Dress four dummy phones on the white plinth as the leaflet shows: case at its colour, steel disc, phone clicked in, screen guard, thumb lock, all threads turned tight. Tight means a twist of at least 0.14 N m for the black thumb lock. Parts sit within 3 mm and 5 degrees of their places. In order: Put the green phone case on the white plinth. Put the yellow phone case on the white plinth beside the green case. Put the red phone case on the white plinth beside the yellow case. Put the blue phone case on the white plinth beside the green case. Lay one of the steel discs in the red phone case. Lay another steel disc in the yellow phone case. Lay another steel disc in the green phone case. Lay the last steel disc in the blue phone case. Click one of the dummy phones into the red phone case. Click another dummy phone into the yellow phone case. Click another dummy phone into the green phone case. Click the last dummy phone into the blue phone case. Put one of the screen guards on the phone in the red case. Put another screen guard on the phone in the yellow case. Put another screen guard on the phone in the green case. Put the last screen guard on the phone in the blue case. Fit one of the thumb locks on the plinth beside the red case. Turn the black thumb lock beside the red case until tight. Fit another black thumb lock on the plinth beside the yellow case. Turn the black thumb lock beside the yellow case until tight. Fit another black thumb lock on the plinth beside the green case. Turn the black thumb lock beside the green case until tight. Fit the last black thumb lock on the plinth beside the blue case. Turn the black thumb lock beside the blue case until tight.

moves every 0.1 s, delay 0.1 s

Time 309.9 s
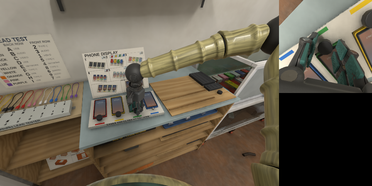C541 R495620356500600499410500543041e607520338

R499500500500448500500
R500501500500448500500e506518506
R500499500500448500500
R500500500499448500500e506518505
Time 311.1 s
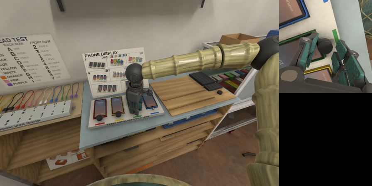C541 R496620356500600499462499407038e612534342

R499500500500500500500
hold
hold
hold
R499500500500522500500e499497499
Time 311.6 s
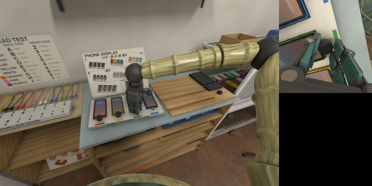C541 R495620356500600499462499407030e612534342

R499500500500543500500
R499500500500551500500e497485496
R499500500500552500500e496485496
R499500500500551500500e496486496
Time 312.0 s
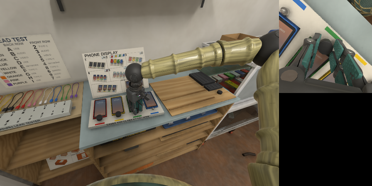C541 R496620356500600499411499453030e611529341

R499500500500551500500e495486496
R499500500500552500500e494485496
R499500500500552499500
R499500500500552499500e492482495
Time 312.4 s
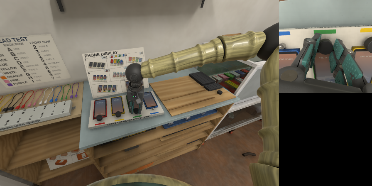C541 R495620356500600499404500528030e608522339

R499500500500552499500
R499500500500552499500e491482494
R499500499500552499500
R499500499500551499500e489480493
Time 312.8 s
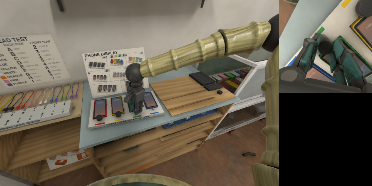C541 R495620356499600499452501588030e604514336

R499500499500551499500e489480493
R499500499500552499500e487479492
R499500499500552499500
R499500499500552499500e484477491
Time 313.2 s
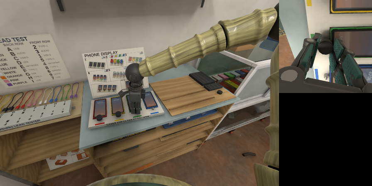C541 R495620356500600499527501596030e599504332

R499500499500552499500
R499500499500551500500e481476489
R499500499500552500500
R499500499500552499500e477475487
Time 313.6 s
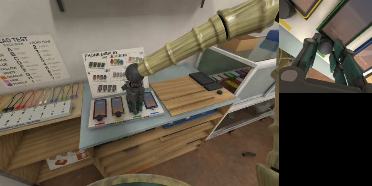C541 R495620356499600499587501550030e591494327

R499500499500551499500
R499500499500551500500e473475484
R499500499500550500500
R499500499500541499500e474480486
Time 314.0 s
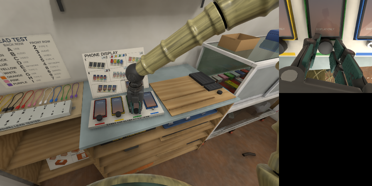C541 R496620356500600499597500476030e580483320

R499500499500532499500
R499500499500528500500
R499500499500525500500
R499499499500516500500e490494494
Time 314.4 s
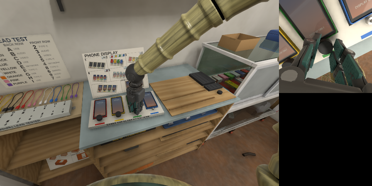C541 R496620356500600499578500438031e571477316

hold
hold
hold
R499499499500509500500
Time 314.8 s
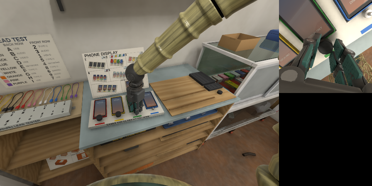C541 R496620356500600499575499434030e571477315

R499499499500517500500
R499499499500513500500
hold
hold
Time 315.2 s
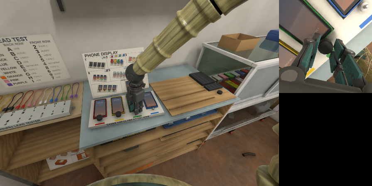C541 R496620356500600499564500423031e567475313

R499500500500501500515
hold
hold
hold
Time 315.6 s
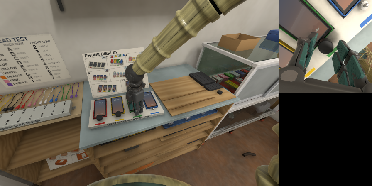C541 R495620356500600499563499422046e566474313

hold
hold
R501491500
R506483501500498500500e518497494
